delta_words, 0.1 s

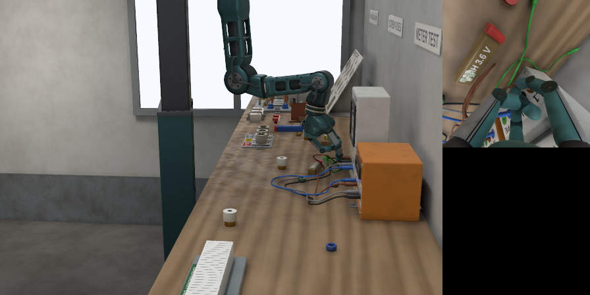R 347 496 1744, 49 87 -7, 86 -49 -13, 15, tips 0 29 105, 8 5 148, -8 5 149. Base. Camera 1398, 0 25 97, 100 2 0

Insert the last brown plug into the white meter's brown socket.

R left 1 away 1 tipright 1 open 3t500500501i482489487m519489487 B500500500
